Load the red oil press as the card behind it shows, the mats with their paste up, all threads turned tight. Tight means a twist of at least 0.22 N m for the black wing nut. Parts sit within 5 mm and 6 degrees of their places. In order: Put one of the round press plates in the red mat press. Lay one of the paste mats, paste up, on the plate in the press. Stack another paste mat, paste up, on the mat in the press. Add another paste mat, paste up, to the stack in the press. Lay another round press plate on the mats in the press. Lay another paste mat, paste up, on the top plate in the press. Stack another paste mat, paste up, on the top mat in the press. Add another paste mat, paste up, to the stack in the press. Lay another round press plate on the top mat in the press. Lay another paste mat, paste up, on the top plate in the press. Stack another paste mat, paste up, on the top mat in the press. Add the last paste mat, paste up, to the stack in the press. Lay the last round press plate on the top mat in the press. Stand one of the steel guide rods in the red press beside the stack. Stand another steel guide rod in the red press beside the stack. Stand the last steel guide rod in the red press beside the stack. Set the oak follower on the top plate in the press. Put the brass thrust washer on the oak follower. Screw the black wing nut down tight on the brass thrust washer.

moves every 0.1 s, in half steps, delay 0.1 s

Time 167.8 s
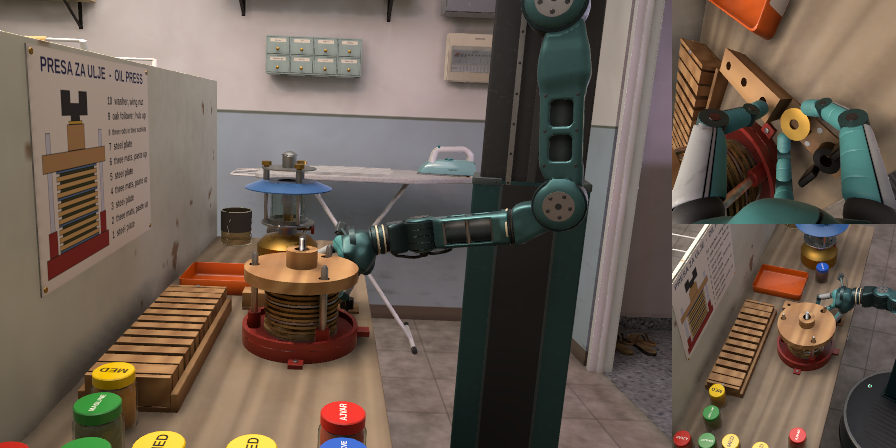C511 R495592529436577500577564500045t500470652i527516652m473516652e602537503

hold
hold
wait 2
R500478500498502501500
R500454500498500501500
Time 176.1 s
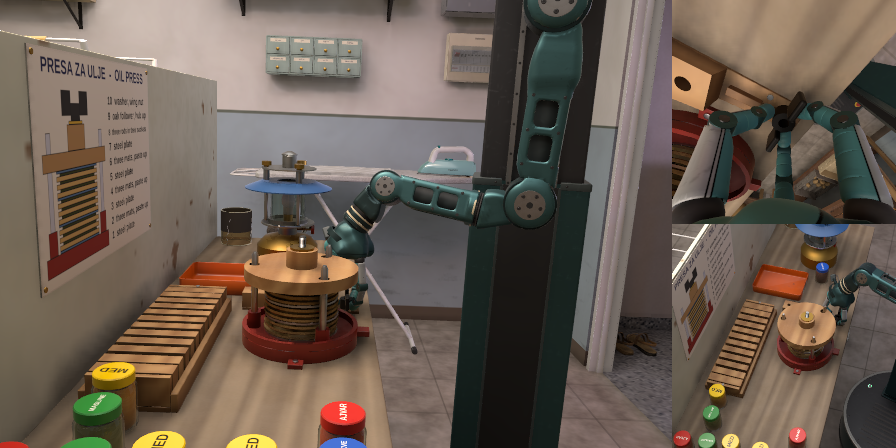C511 R510595528500600500600500500026t500478653i519511653m482510654e590538508

Rt500508496i492495496m510494495
Rt500522489i478487486m524486484
Rt500533480i466480472m535479470
Rt500534478i464479469m537478467
Rt500533479i465479470m536479469
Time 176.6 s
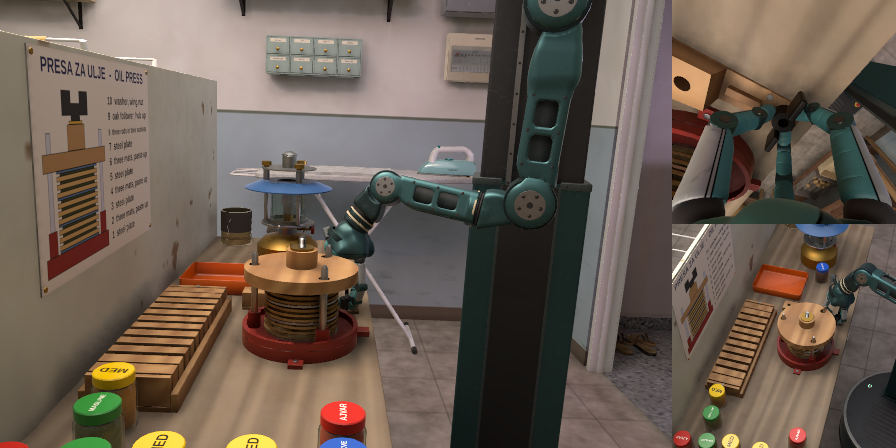C511 R510595528500600500600500500020t500481652i516509651m486508651e591538508

Rt500530481i467480473m533481473
Rt500525486i473483480m526484481
Rt500524488i474484482m525485483
R498498501i474484482
Rt500524487i474483481m525485482
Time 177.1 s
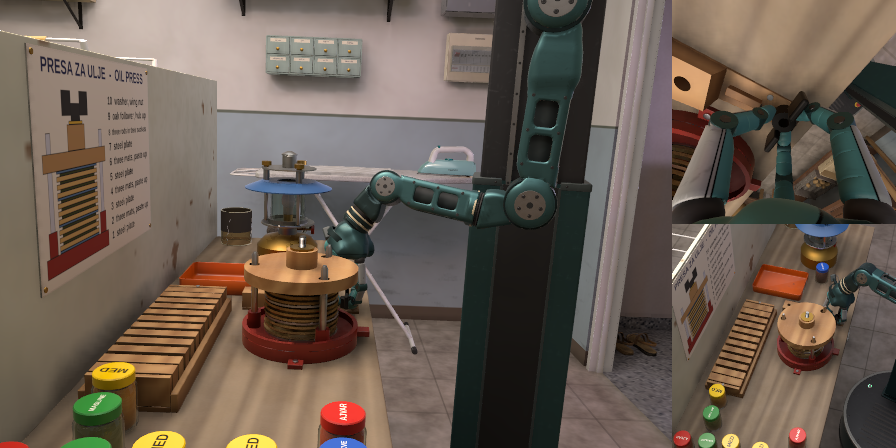C511 R510595528500600500600500500020t500480652i517510652m486508651e590538508

Ri474483482m525484483
Ri474483482
Ri474483482
Ri474483481m525484482
